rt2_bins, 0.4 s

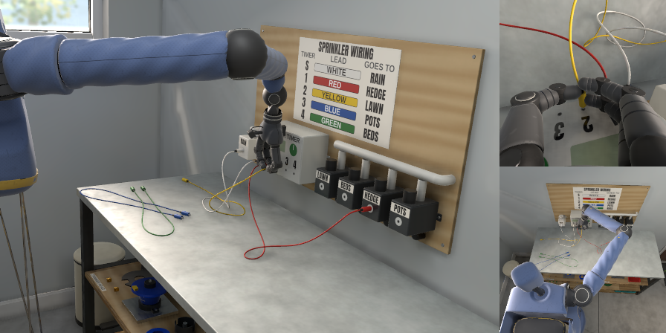R 899 -185 1066, 11 19 -97, 14 97 21, 0, tips 0 -14 159, 15 2 160, -15 14 161. Base. Camera -160 -1661 1583, 53 80 -27, 84 -54 6

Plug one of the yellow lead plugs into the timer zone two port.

0 138 127 129 128 128 128 255 128 129 126 128 126 126 128 126 127 128 128 128
